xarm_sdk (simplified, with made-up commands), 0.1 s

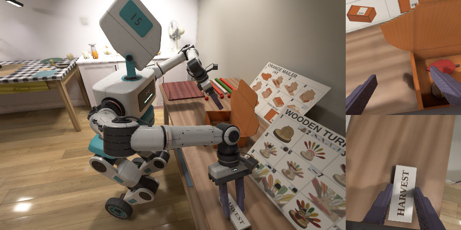R 590 -376 25, 25 -35 -90, -82 -57 -1, 44. L 499 170 119, 55 17 -82, 30 -96 0, 112. Base. Camera 475 -700 585, -22 80 -56, 96 27 0
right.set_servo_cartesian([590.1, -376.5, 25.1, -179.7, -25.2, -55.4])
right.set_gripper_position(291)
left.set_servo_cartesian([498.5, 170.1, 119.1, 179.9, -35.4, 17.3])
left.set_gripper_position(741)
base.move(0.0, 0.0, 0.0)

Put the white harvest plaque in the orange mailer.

right.set_servo_cartesian([589.6, -368.8, 65.1, -179.7, -25.2, -53.9])
right.set_gripper_position(225)
left.set_servo_cartesian([494.8, 171.1, 119.6, 179.8, -35.4, 17.8])
left.set_gripper_position(737)
base.move(-0.1, 0.0, 0.0)
